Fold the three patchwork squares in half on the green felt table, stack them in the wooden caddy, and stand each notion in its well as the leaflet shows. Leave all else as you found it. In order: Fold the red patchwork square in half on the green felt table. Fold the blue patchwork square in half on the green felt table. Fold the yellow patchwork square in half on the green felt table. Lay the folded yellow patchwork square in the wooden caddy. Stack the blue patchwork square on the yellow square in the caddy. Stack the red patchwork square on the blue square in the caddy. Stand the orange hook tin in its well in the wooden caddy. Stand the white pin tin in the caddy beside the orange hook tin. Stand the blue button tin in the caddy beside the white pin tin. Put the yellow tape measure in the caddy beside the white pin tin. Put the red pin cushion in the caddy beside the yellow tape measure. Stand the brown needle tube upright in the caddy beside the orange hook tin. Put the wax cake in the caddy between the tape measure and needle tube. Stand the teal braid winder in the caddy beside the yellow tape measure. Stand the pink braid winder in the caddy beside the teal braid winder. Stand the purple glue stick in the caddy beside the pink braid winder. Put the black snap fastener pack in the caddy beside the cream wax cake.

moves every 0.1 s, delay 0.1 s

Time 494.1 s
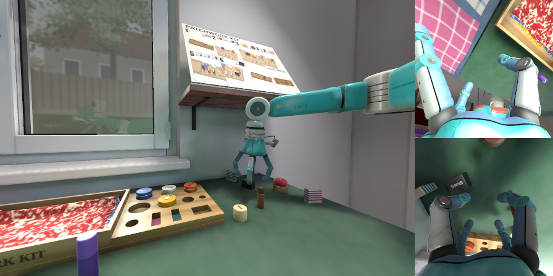C502 R538537361496599511460509409065t500461623i539500623m500539623r461500623e606478327 L398506263500600500485500599067t500540624i596500609m500460623r404500609e373468196 E464502

R526497508499500500500
R525498508
R524499508499500499500
R523499507
R522499506499500500500
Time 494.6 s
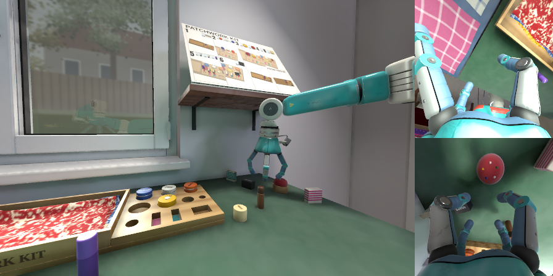C502 R552536365497599510460507409065t500461623i539500623m500539623r461500623e612472321 L398506263500600500485500599067t500540624i596500609m500460623r404500609e373468196 E464502

R520499505499500500500
R519500505
R517500505499500499500
R516500504
R514500503499500500500
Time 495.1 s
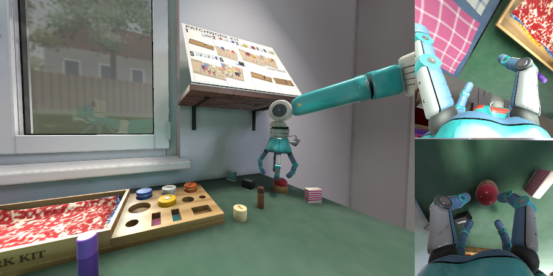C502 R562537369497600508460506408065t500461623i539500623m500539623r461500623e615468317 L398506263500600500485500599067t500540624i596500609m500460623r404500609e373468196 E464502

R511499502499500500500
hold
hold
hold
hold
R501501500
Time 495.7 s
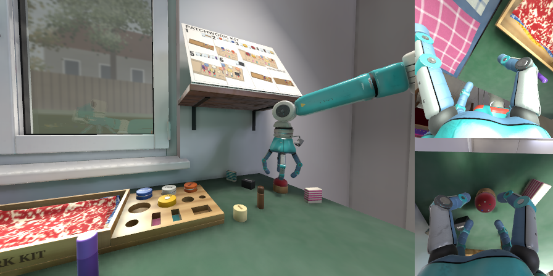C502 R565537370498600507460505408065t500461623i539500623m500539623r461500623e616467316 L398506263500600500485500599067t500540624i596500609m500460623r404500609e373468196 E464502

R501502500499500499500
R501503500498501499500
R501504500498501499500
R501505499498500500500
R501505499498500500500
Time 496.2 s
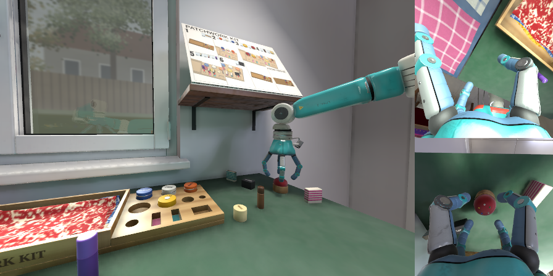C502 R566539370499600504460503409065t500461623i539500623m500539623r461500623e616469317 L398506263500600500485500599067t500540624i596500609m500460623r404500609e373468196 E464502

R501504500498500499500
R501504500498500499500
R500505500
R500505499499500499500
R500504499
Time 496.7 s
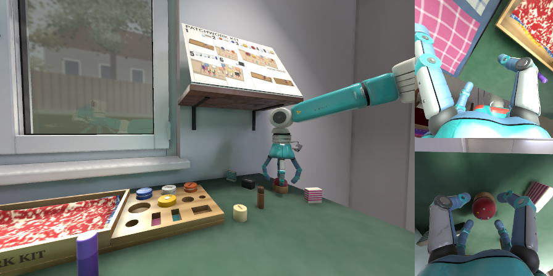C502 R566542370500600501460501409065t500461623i539500623m500539623r461500623e615471318 L398506263500600500485500599067t500540624i596500609m500460623r404500609e373468196 E464502

R500504500
R501504500
R501502499
R500500499
hold
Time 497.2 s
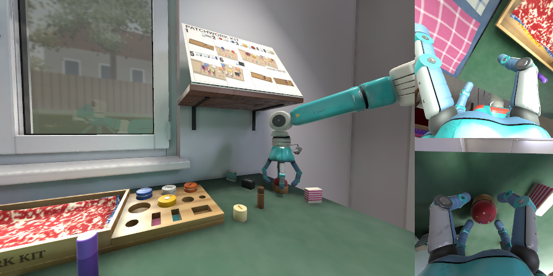C502 R566545370501600500460500409065t500461623i539500623m500539623r461500623e614473319 L398506263500600500485500599067t500540624i596500609m500460623r404500609e373468196 E464502

R500499500
hold
Rt500504500i496500500m500496500r504500500
Rt500505500i495500500m500495500r505500500
Rr505500500
Rt500505500i495500500m500495500r505500500
Rt500505500i495500500m500495500r505500500
Rt500505500i495500500m500495500r505500500
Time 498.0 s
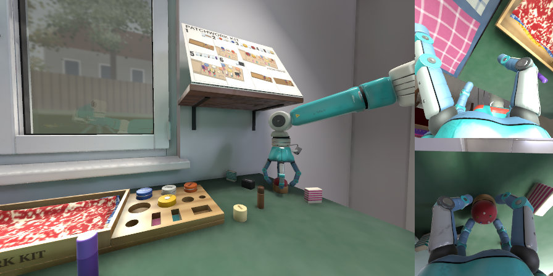C502 R566545370501600500460500408055t500466623i534500623m500535623r466500623e614473319 L398506263500600500485500599067t500540624i596500609m500460623r404500609e373468196 E464502

Rt500505500i495500500m500495500r505500500
Rt500505500i495500500m500495500r505500500
Rt500505500i495500500m500495500r505500500
Rt500501500i499500500m500498500r502500500
Rt500509496i487500495m500486495r514500495
Rt500517492i475500488m500475488r526500488
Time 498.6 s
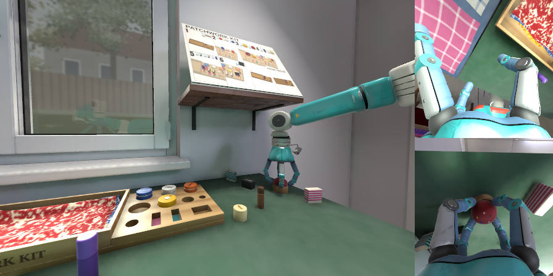C502 R566545370501600500460500409043t500472624i528500623m500529624r471500624e614473319 L398506263500600500485500599067t500540624i596500609m500460623r404500609e373468196 E464502

Rt500523489i468500483m500468483r532500482
Rt500521490i470500484
hold
Rr530500484
hold
R501498499
R500493499
R499488498
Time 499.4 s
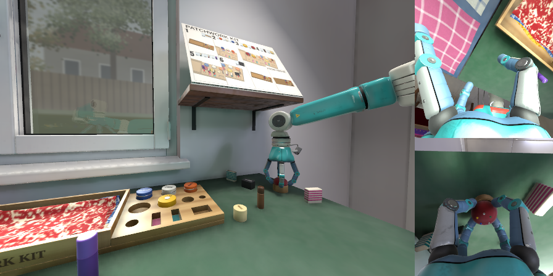C502 R566545370501600500460500409039t500474622i526500622m500527622r474500622e614473319 L398506263500600500485500599067t500540624i596500609m500460623r404500609e373468196 E464502

R497488497
R495491496
R490492495
R486493493
R482495492
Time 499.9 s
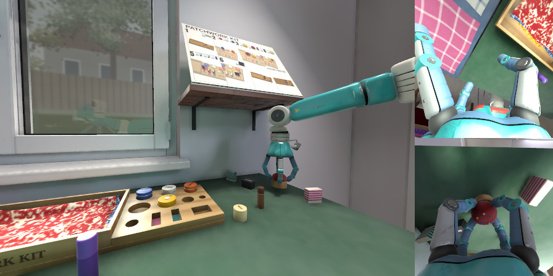C502 R563540368501600500460501409039t500474622i526500622m500527622r474500622e614472319 L398506263500600500485500599067t500540624i596500609m500460623r404500609e373468196 E464502

R480496491
R479496491
R478497491e491503508
R478498491e491503508
R477498491e490507509
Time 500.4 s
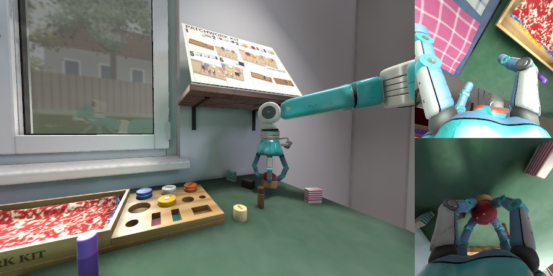C502 R552539364501600500460501409039t500474622i526500622m500527622r474500622e611474323 L398506263500600500485500599067t500540624i596500609m500460623r404500609e373468196 E464502

R476498490
R475498490
R475498490
R475498489
R474498489
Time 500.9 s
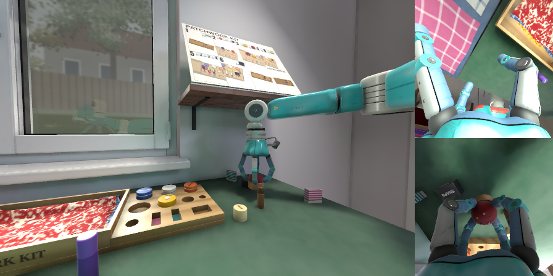C502 R539538359501600500460500409039t500474622i526500622m500527622r474500622e604479328 L398506263500600500485500599067t500540624i596500609m500460623r404500609e373468196 E464502

R473498488
R472498488
R472498488
R472497488
R471497488
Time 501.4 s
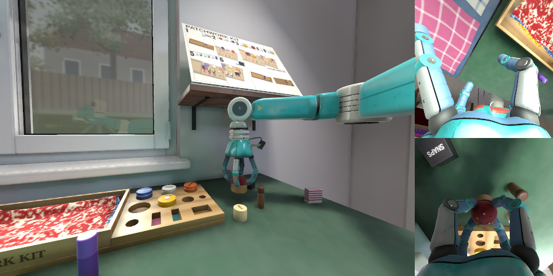C502 R524538352500600500459500409039t500475622i526500622m500527622r474500622e594484334 L398506263500600500485500599067t500540624i596500609m500460623r404500609e373468196 E464502

R472498487
R472498486
R474498484
R475498482
R477498480
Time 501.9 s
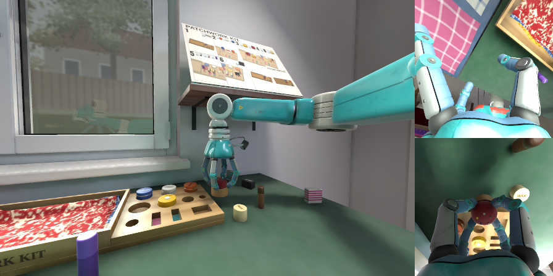C502 R509538345500600500459500409039t500475622i526500622m500527622r474500622e580488338 L398506263500600500485500599067t500540624i596500609m500460623r404500609e373468196 E464502

R479498478500499500500
R479498477
R479499477
R480499478
R480498479
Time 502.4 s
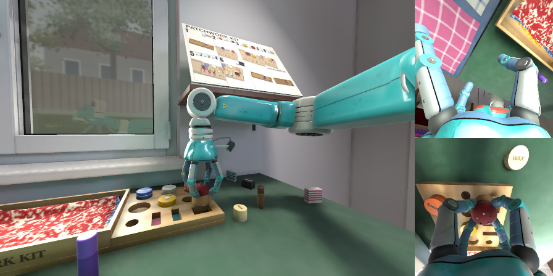C502 R496538333500600500460500408039t500475622i526500622m500527622r474500622e568491340 L398506263500600500485500599067t500540624i596500609m500460623r404500609e373468196 E464502

R478498481
R476498484
R475499487
R475498490
R476498492
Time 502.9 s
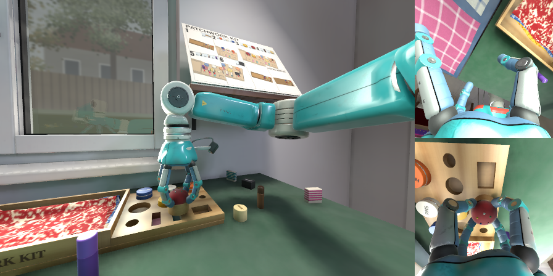C502 R484537324500600499460499408039t500475622i526500622m500527622r474500622e553493340 L398506263500600500485500599067t500540624i596500609m500460623r404500609e373468196 E464502

R476498493501500501500
R476499496
R476499499
R480499503
R484499506
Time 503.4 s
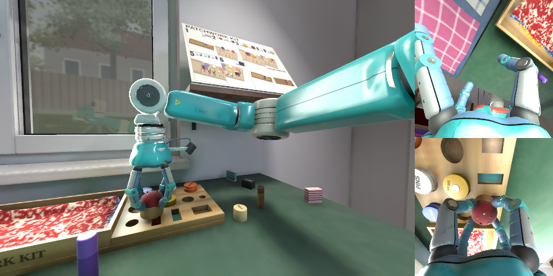C502 R470538322500600500460500408039t500475622i526500622m500527622r474500622e540493338 L398506263500600500485500599067t500540624i596500609m500460623r404500609e373468196 E464502

R487498509
R490499511
R491500512
R491499512
R492499511
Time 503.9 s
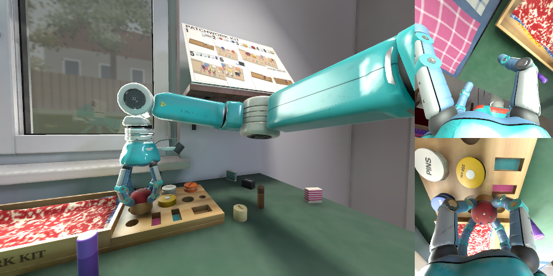C502 R463538327500600500460500408039t500475622i526500622m500527622r474500622e534492336 L398506263500600500485500599067t500540624i596500609m500460623r404500609e373468196 E464502

R493499509
hold
R500499501
hold
hold
hold
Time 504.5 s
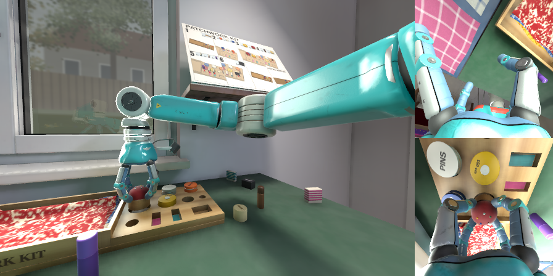C502 R460538331499600500460500408039t500475622i526500622m500527622r474500622e532491335 L398506263500600500485500599067t500540624i596500609m500460623r404500609e373468196 E464502

R501499499
R501500499
R501500500
R501500500
R500500499
R500500499
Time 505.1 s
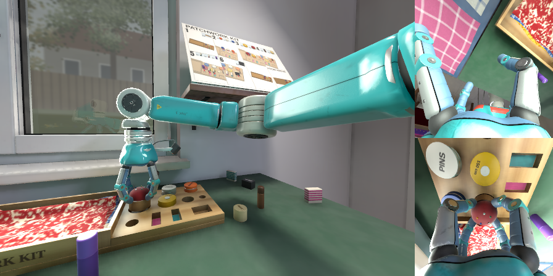C502 R460539331499600500460500408039t500475622i526500622m500527622r474500622e532492335 L398506263500600500485500599067t500540624i596500609m500460623r404500609e373468196 E464502

R501501499
R501502499
R500501500
R500501500
R500501499
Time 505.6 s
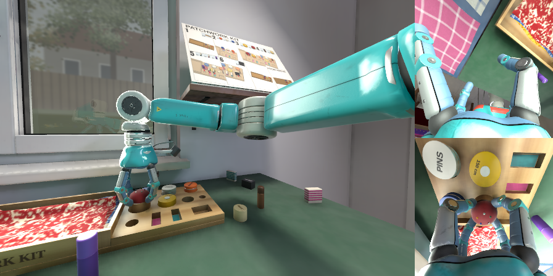C502 R460541331499600500460500408039t500475622i526500622m500527622r474500622e532492335 L398506263500600500485500599067t500540624i596500609m500460623r404500609e373468196 E464502

R501501499
R500501499
R500501499
R500501499
R501501499
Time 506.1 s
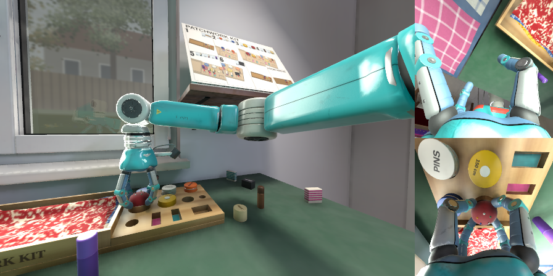C502 R460542331499600500460500408039t500475622i526500622m500527622r474500622e532493335 L398506263500600500485500599067t500540624i596500609m500460623r404500609e373468196 E464502

R501501500
R501501500
R501501499
R501502499
hold
R500498499t500521489m501470485
hold
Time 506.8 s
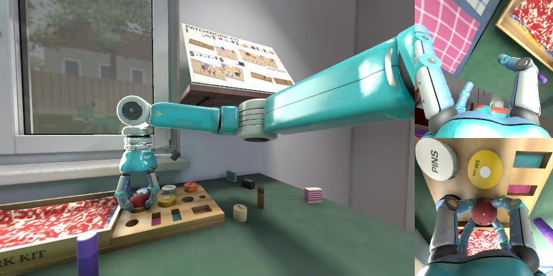C502 R460543331499600500460500408039t500475622i526500622m500527622r474500622e532494335 L398506263500600500485500599067t500540624i596500609m500460623r404500609e373468196 E464502

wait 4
Rt500513494i481500492m501481492r519500492
Rt500502499i496500499m500496499r504500499
R501499500t500499500i501500500m500501500r499500500
Rt500498500i502500500m500502500r498500500
hold
hold
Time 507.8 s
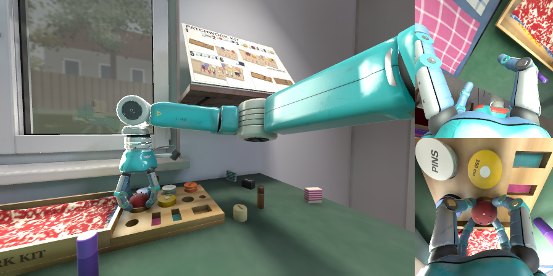C502 R460543331499600500460500408044t500472622i529500622m500530623r471500623e532494335 L398506263500600500485500599067t500540624i596500609m500460623r404500609e373468196 E464502

hold
hold
R501492499
R501486499501500500500
R500483498
R501484498501500500500
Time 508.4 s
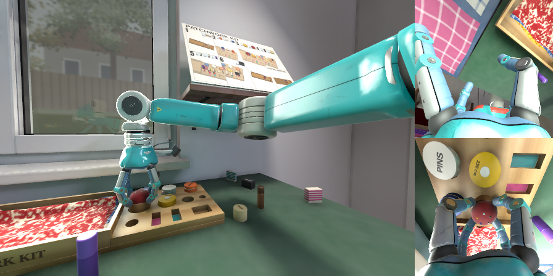C502 R460540331499600501460500408045t500472622i529500622m500530622r471500623e532492335 L398506263500600500485500599067t500540624i596500609m500460623r404500609e373468196 E464502

R508485499501500500500
R514487499501500501500
R519491499501500501500
R522494499501500500500
R523496499501500500500
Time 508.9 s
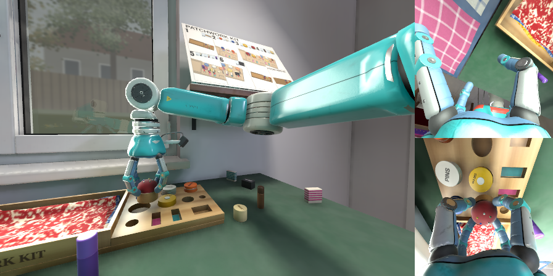C502 R466534331498600503460502408045t500472622i529500622m500530622r471500623e537489337 L398506263500600500485500599067t500540624i596500609m500460623r404500609e373468196 E464502

R524497499501500500500
R526498500501500500500
R528498500501500500500
R529498499501500500500
R529498500502500500500
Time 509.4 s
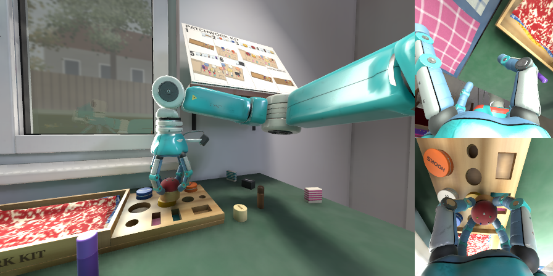C502 R480533331498600505460504408045t500472622i529500622m500530622r471500623e550489340 L398506263500600500485500599067t500540624i596500609m500460623r404500609e373468196 E464502

R529498501
R530498501501500501500
R530498501
R530498502
R529498503499500499500
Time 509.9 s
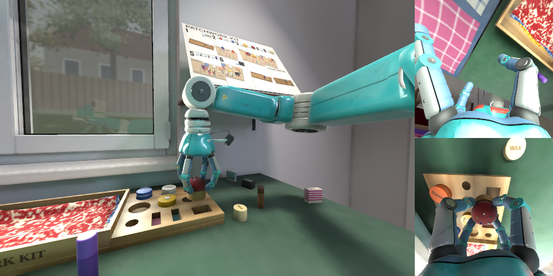C502 R497533332497600508460506409045t500472622i529500622m500530622r471500623e567488341 L398506263500600500485500599067t500540624i596500609m500460623r404500609e373468196 E464502

R529498504
R529498505498500499500
R528498505
R527498505499500500500
R527498505498500499500
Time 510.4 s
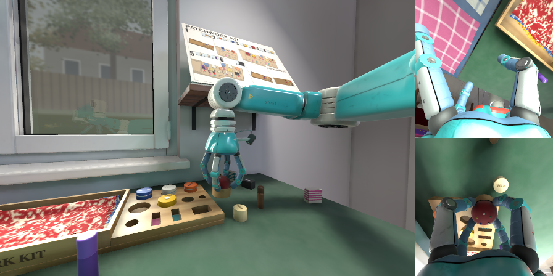C502 R512533335498600505460504408045t500472622i529500622m500530622r471500623e583485338 L398506263500600500485500599067t500540624i596500609m500460623r404500609e373468196 E464502

R526498505
R525499506499500500500
R524499506499500500500
R522499506499500500500
R521499505498500499500
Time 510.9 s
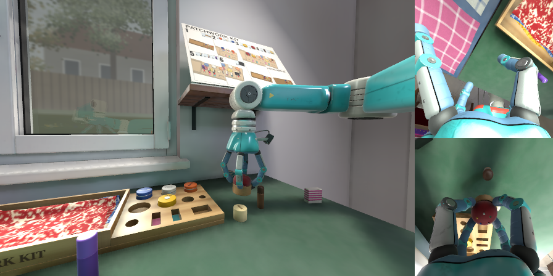C502 R526533338499600503460502408045t500472622i529500622m500530622r471500623e597480332 L398506263500600500485500599067t500540624i596500609m500460623r404500609e373468196 E464502

R520499505
R518499505
R516500505499500500500
R514500504
R512499503499501499500
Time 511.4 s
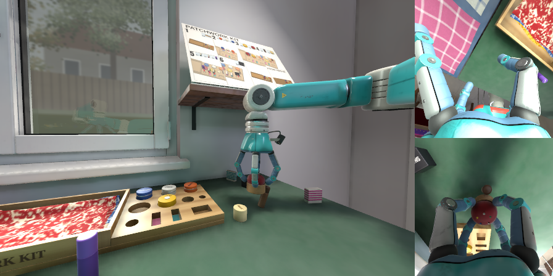C502 R535533341500600501460500408045t500472622i529500622m500530622r471500623e605476327 L398506263500600500485500599067t500540624i596500609m500460623r404500609e373468196 E464502

R508498502
R503499501500500500500
hold
hold
Rt500502501i497500501m500497501r503500501
Rt500503501r504500501
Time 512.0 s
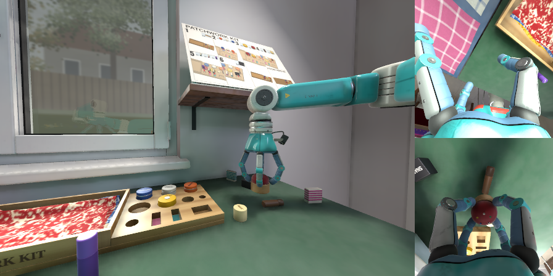C502 R538533342500600500460500408045t500472622i529500622m500530622r471500623e608475325 L398506263500600500485500599067t500540624i596500609m500460623r404500609e373468196 E464502

Rm500496500r505500500
Rt500504499i494500498m500493498r507500498
Rt500512494i481500492m500481492r519500491
Rt500520490i470500484m500471485r530500484
Rt500521489i469500483m500469484r531500483
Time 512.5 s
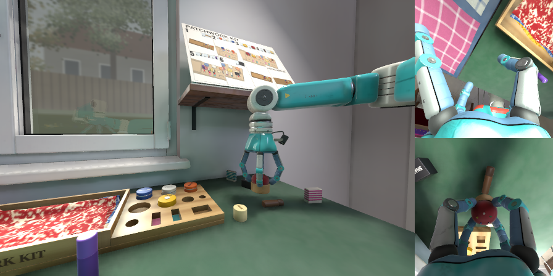C502 R538533342500600500460500408040t500474623i527500623m500528623r473500623e608475325 L398506263500600500485500599067t500540624i596500609m500460623r404500609e373468196 E464502

hold
hold
R496498497
R491499496
R487499495
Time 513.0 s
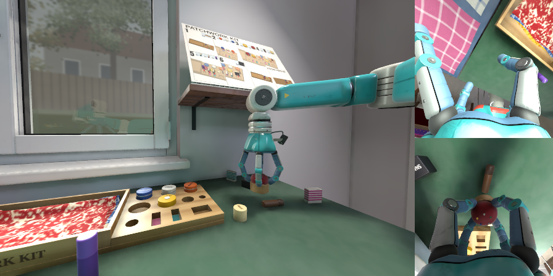C502 R536533341500600500460500408039t500475622i526500622m500527622r474500623e607475325 L398506263500600500485500599067t500540624i596500609m500460623r404500609e373468196 E464502

R485499494
R483499494
R481499494
R480498493
R478499492
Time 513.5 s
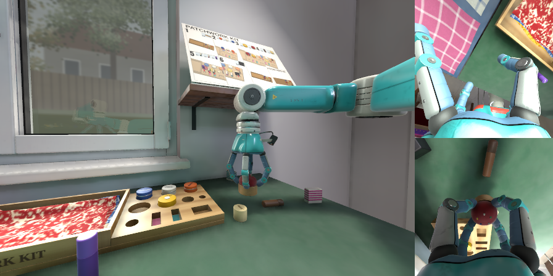C502 R527533338500600500460500408039t500475622i526500622m500527622r474500623e600480331 L398506263500600500485500599067t500540624i596500609m500460623r404500609e373468196 E464502

R477499492
R476499493
R475499493
R473499492500500500500
R473499492
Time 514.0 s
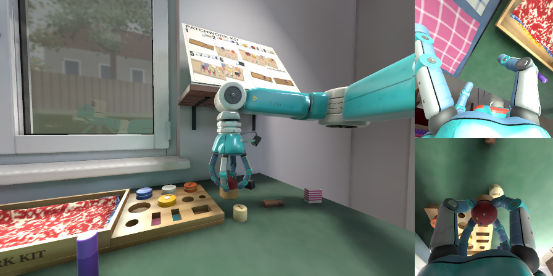C502 R514534335500600500460500408039t500475622i526500622m500527622r474500623e587485336 L398506263500600500485500599067t500540624i596500609m500460623r404500609e373468196 E464502

R472499493
R472499492
R472499492
R471499493
R471498493
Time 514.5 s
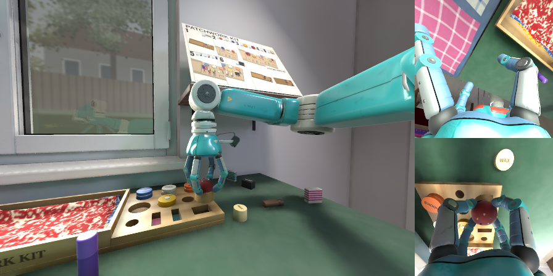C502 R498534331500600499460500408039t500475622i526500622m500527622r474500623e570489340 L398506263500600500485500599067t500540624i596500609m500460623r404500609e373468196 E464502

R472499494
R472499495501500500500
R472499495
R473499496
R474499497
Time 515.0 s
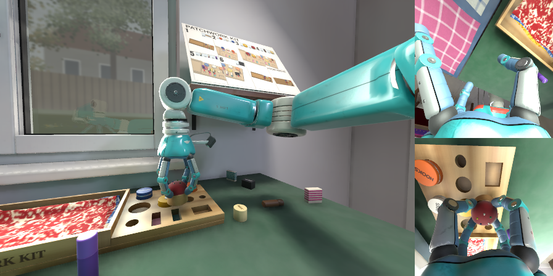C502 R482534328501600500460500408039t500475622i526500622m500527622r474500623e554491340 L398506263500600500485500599067t500540624i596500609m500460623r404500609e373468196 E464502

R475499498
R476500500
R477501501
R479501501
R481501502
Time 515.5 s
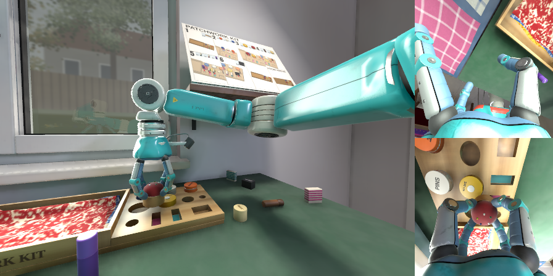C502 R469535328500600500460500408039t500475622i526500622m500527622r474500623e540491338 L398506263500600500485500599067t500540624i596500609m500460623r404500609e373468196 E464502

R484502504
R487504505
R490505504
R492505504
R496502502
